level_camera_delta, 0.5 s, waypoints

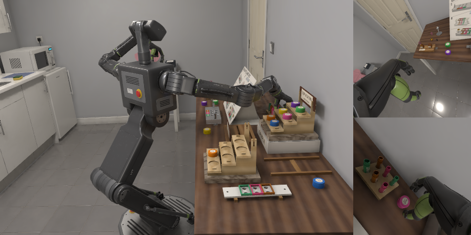R 569 607 1589, 0 100 0, 96 0 28, 63, tips 15 8 124, 24 85 126, 6 86 126, -10 40 67, -21 40 59. L -159 339 2051, 1 100 -1, -75 0 -66, 56, tips 15 -12 124, 23 -82 126, 6 -82 125, -10 -40 66, -22 -39 60. Base. Camera 671, -3 35 94, 100 7 0

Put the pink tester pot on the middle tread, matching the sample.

R499540499500500500482t500509500i500491500m500488500r500499499l500500499 L500500500t500500500i500500500m500500500r500500500l500500500 B500500500
